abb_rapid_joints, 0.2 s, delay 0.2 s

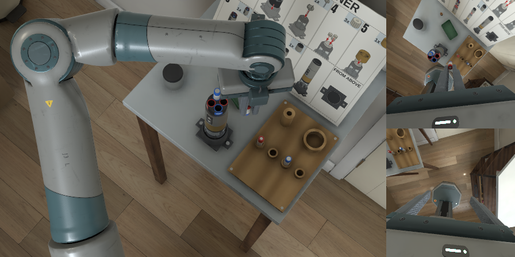R joints 126 20 -80 109 -50 98 -84, 398 -20 330, 0 0 -100, 0 -100 0, 128. L joints -24 123 38 107 122 -89 102, 494 415 251, 1 -1 -100, 92 -39 1, 13. Torso joints 618. Camera 202 125 1253, 16 29 -94, 87 -50 -1
T_ROB_R: MoveAbsJ [126.1,19.7,-80.0,109.4,-50.2,97.6,-84.5], vmax, fine, tool0;
T_ROB_R: g_MoveTo 128.0;
T_ROB_L: MoveAbsJ [-24.0,123.4,38.3,107.5,121.5,-89.0,102.1], vmax, fine, tool0;
T_ROB_L: g_MoveTo 12.7;
Set_torso [618.4];

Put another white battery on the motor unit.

T_ROB_R: MoveAbsJ [126.1,19.8,-80.0,109.4,-50.2,97.7,-84.6], vmax, fine, tool0;
T_ROB_L: MoveAbsJ [-18.3,117.9,35.0,107.7,119.0,-94.3,101.8], vmax, fine, tool0;
T_ROB_L: g_MoveTo 0.0;
